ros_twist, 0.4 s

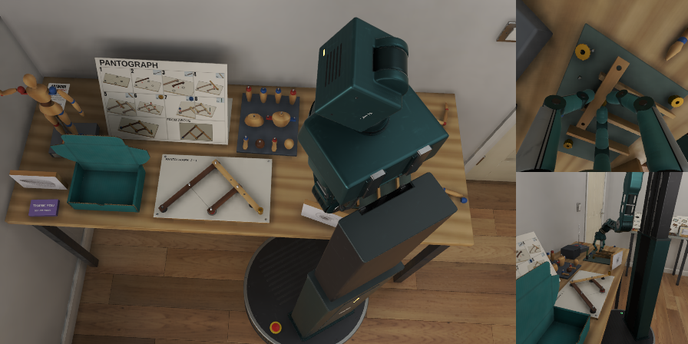R 139 -342 836, 0 0 -100, -85 52 0, 21, tips 0 -22 153, 14 8 152, -15 9 152. Base. Camera -245 355 2328, 36 -19 -92, -48 -88 0

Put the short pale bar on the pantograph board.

twist: {linear: {x: 0.012, y: 0.036, z: 0.070}, angular: {x: -0.03, y: -0.05, z: 0.18}}
gripper: {position: 0.006}
thumb: {thumb_x: 0.000, thumb_y: 0.000, thumb_z: 0.000}
index: {index_x: 0.002, index_y: -0.002, index_z: 0.002}
middle: {middle_x: 0.000, middle_y: -0.002, middle_z: 0.001}
cmd_vel: {linear: {x: 0.000, y: 0.000}, angular: {z: 0.000}}
